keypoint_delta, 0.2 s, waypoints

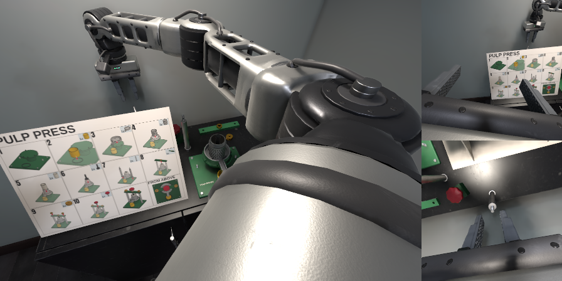R -273 328 512, 0 100 -1, -96 0 -29, 31. L -404 128 3, -26 39 88, 94 30 14, 110. Base. Head -57 47. Camera 552, 0 73 68, 100 0 0

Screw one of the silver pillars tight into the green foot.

R501500500499500500499500501 L500500500 B500500500
